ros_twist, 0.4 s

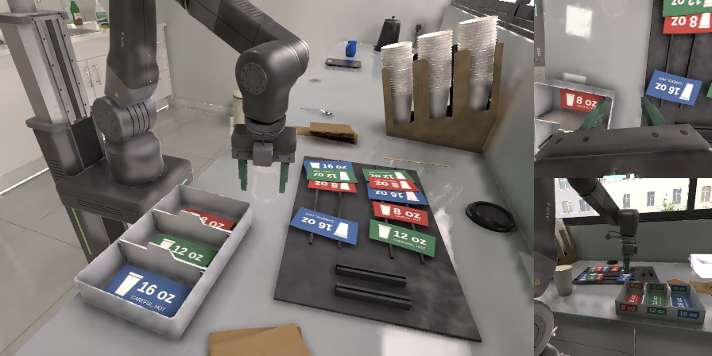R 490 -150 106, -2 10 -99, 98 22 0, 64. Base. Camera 630 -626 448, -22 80 -55, 96 29 4

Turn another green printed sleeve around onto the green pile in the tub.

twist: {linear: {x: 0.076, y: 0.230, z: -0.014}, angular: {x: -0.10, y: -0.06, z: 1.70}}
gripper: {position: 0.067}
cmd_vel: {linear: {x: 0.000, y: 0.000}, angular: {z: 0.000}}
